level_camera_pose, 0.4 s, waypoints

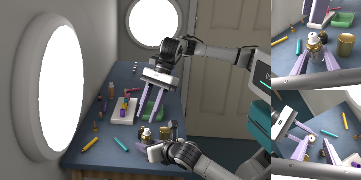R 48 456 810, -30 91 -30, -72 -2 69, 46. L 46 564 798, -42 42 80, 89 0 46, 43. Base. Camera 590, 1 40 92, 100 -2 0
R512614453470591470428498569046 L512641450458542580589500546043 B500500500

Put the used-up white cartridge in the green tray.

R513621447461587469437500578039 L512641450458542580588500547033
